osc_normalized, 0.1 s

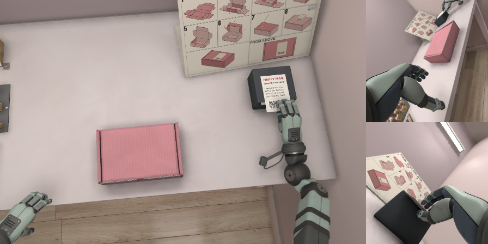R 730 -423 877, 88 2 -47, 47 0 88, 13, tips 13 26 104, 18 51 105, 4 52 105, -11 50 103. L 485 254 930, 12 -7 -99, -84 53 -14, 70, tips 12 2 104, 18 -80 105, 3 -81 105, -11 -81 102. Base. Camera 465 -103 1785, 26 -3 -97, -9 -100 1

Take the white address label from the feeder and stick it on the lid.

[0.000, 0.000, 0.000, 0.000, 0.000, 0.000, 0.86, 0.000, 0.000, 0.000, 0.000, -0.007, 0.000, 0.005, -0.009, 0.000, 0.000, -0.011, 0.000, 0.000, 0.000, 0.000, 0.000, 0.000, 0.000, -0.73, 0.000, 0.000, 0.000, 0.000, 0.000, 0.000, 0.000, 0.000, 0.000, 0.000, 0.000, 0.000, 0.000, 0.000, 0.000]
